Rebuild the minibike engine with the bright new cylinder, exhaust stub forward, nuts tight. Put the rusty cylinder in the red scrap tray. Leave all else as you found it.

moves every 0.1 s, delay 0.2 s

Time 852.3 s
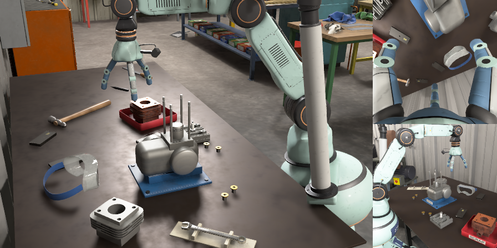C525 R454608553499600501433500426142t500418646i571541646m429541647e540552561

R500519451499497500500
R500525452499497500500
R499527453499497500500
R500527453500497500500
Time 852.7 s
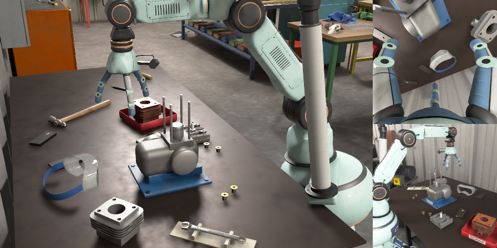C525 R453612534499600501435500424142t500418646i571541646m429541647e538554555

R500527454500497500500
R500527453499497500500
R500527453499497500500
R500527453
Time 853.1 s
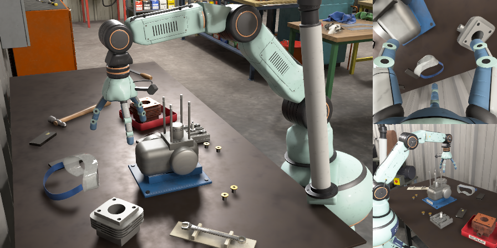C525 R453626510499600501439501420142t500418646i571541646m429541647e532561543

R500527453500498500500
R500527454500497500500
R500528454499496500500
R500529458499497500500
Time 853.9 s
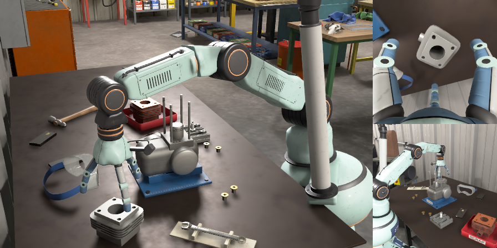C525 R452649474499600501446501416142t500418646i571541646m429541647e524580523

hold
hold
hold
hold
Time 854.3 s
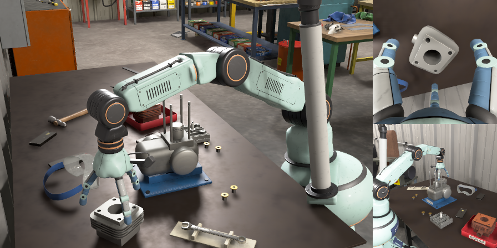C525 R452654473499600501447500415142t500418646i571541646m429541647e523582522

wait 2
R498508500
R496515501
R497519501
R499519501
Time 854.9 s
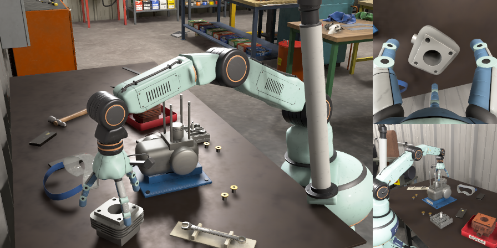C525 R452656473499600501447500415142t500418646i571541646m429541647e523582522

R499517500
R499514500
R500509500
hold
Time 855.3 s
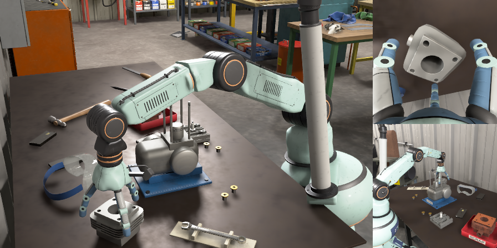C525 R451664473499600501447500415142t500418646i571541646m429541647e522585521

hold
Rt500506500i495497500m504498500
hold
Rm504498500
Rt500504500i496498500m504498500
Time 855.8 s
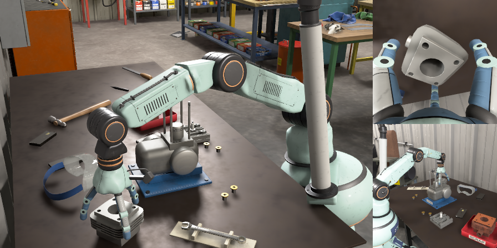C525 R451665473499600501447500415142t500421647i568539647m431540647e521586521

Ri496498500m504498500
Rt500503500i496497500m504498500
Rt500503500i496498500m503498500
Ri500501500m503498500
Rt500503500i501501500m499500500
Rt500503500m499501500
Rt500503500
Rt500503500
hold
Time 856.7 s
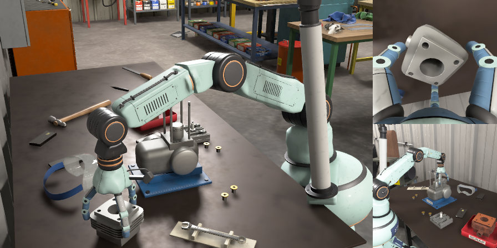C525 R451665473499600501447500415128t500431647i564537646m437537647e521586521

Rt500502500
hold
Rt500505501i488493502m511494502
Rt500501500i495497501m504498500
Ri499500500m499500500
Rt500505501i487493502m511494502
Rt500520501i468482501m531483501
Rt500533498i452473495m548473495
Rt500534497i451473494m549473494
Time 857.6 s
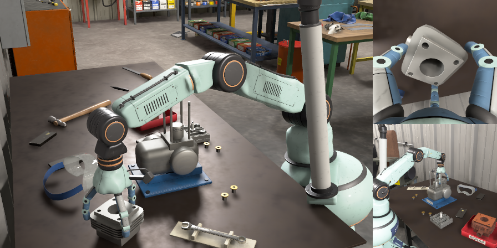C525 R451665473499600501447500415120t500436648i561534647m439534647e521586521

Rm548475494
Ri451474494
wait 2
R500494501
R500487502500501500500
R502475508499503500500
R505463515499505501500
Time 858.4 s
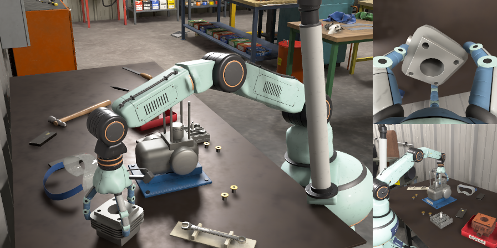C525 R451665473500600501447501415117t500438648i560533647m440533647e522585522

R508449523500507501500
R509445527501509500500
R509447528500509500500
R510450528500509499500
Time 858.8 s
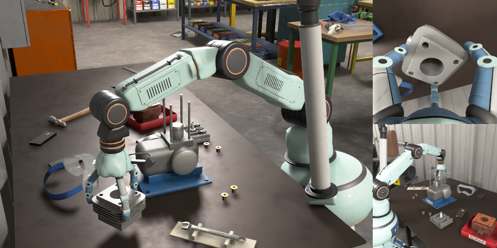C525 R453650480499600500440500420117t500438648i560533647m440533647e527573529

R510450527501509499500
R510451528501510500500
R509451528501510500500
R510451528501509499500
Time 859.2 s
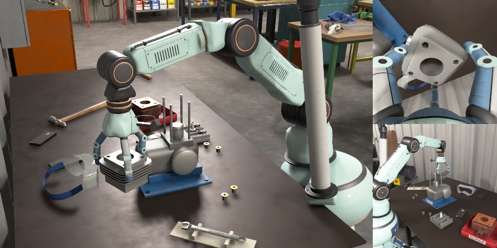C525 R457631492499600500429500430117t500438648i560533647m440533647e533562538

R509453527500509499500
R509452528500509500500
R510452530501509500500
R511455532501509499500
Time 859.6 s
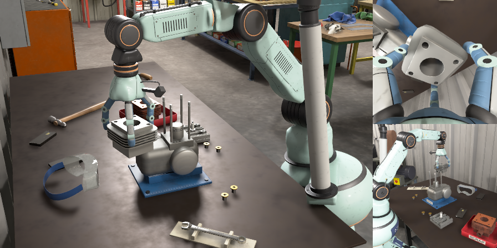C525 R460615502499600500421500439117t500438648i560533647m440533647e538556543

R513463537501510499500
R514474542500510500500
R515484543500509500500
R514491539501508499500
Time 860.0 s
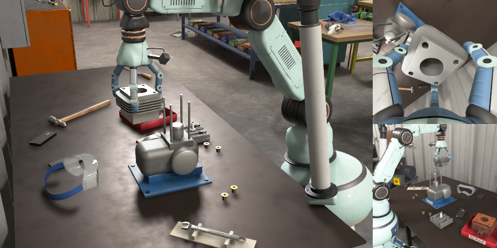C525 R465598517499600501413500451117t500438648i560533647m440533647e544550550

R510498527501506499500
R505500515
R502498506501501500500
hold
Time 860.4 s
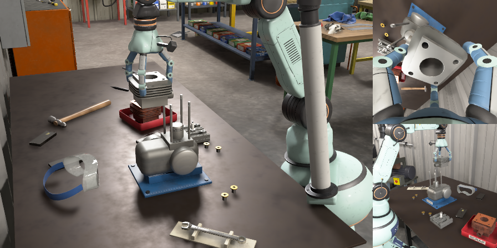C525 R471596533499600501407499462117t500438648i560533647m440532647e553544559

hold
R502494500500500499500
R501494500
R501494500
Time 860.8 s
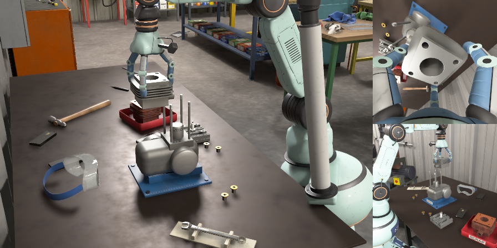C525 R471597534499600501407499463117t500438648i560533647m440532647e554544559

hold
hold
R505494503
R508495507
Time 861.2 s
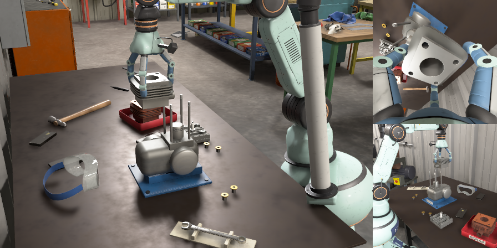C525 R471597534499600501407500463117t500438648i560533647m440532647e554544559

R511495509
R511495509
R511495509
R511496509
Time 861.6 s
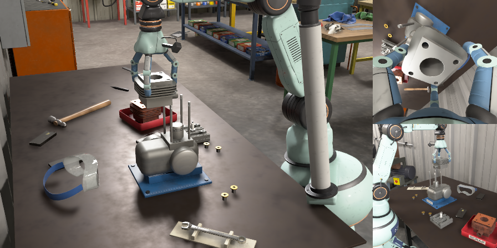C525 R474598537499600501407500463117t500438648i560533647m440533647e557543561

R512495509
R511495509
R511495509
R511496509
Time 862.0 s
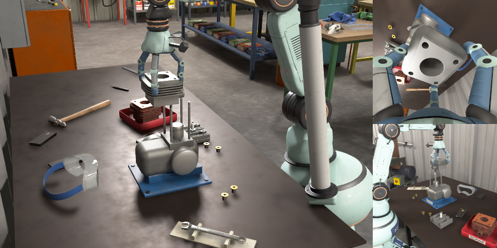C525 R479598541499600501407500463117t500438648i560533647m440533647e562541563

R511496509
R511495509
R511495509500500499500
R510496508
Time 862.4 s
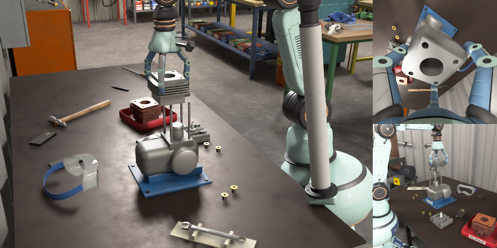C525 R483599544499600501407500463117t500438648i560533647m440533647e567539565

R509496508501500499500
R508496507
R506498504
R503499501
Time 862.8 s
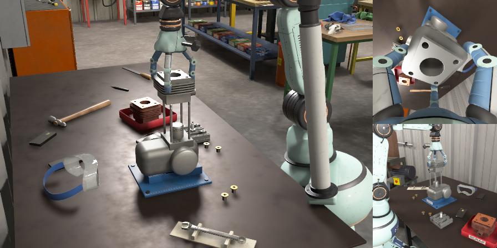C525 R487600548500600501407501463117t500438648i560533647m440533647e571538567

R501499500
R500499500
hold
hold
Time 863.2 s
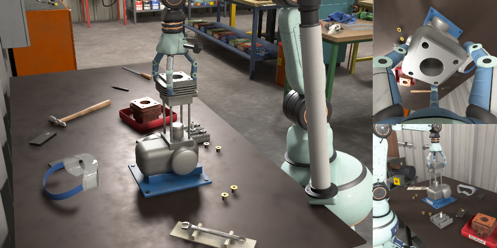C525 R488602548500600501407501463117t500438648i560533647m440533647e573538567

hold
R501500500
R501506500
R500510500
R501511501
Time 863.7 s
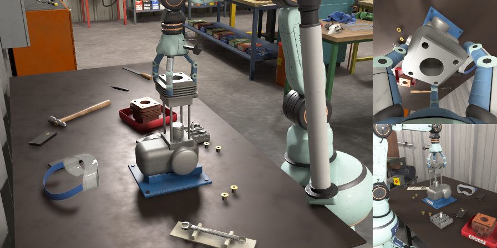C525 R488603548500600501407501463117t500438648i560533647m440533647e573538567

R501511501
R501512500
R501512500500500500500
R501512500
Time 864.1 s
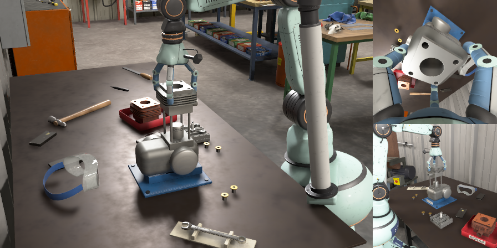C525 R488610549500600501407501463117t500438648i560533647m440533647e572538567

R500515500
R500518500
R500518501
R500519501
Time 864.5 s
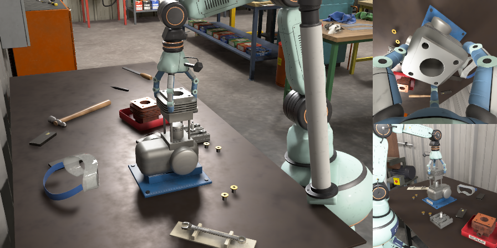C525 R488615548500600501407501463117t500438648i560533647m440533647e571538567

R500519500500500501500
R500518500
R500515501
R500513500
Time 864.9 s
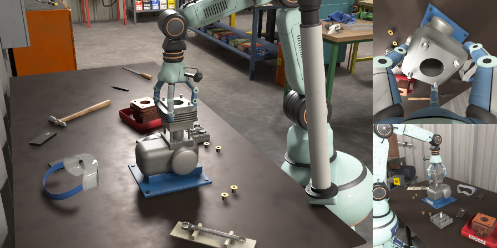C525 R488624548500600501407500463117t500438648i560533647m440533647e570538567

R500511500
R500510500
R500509500
R500508500m548474494
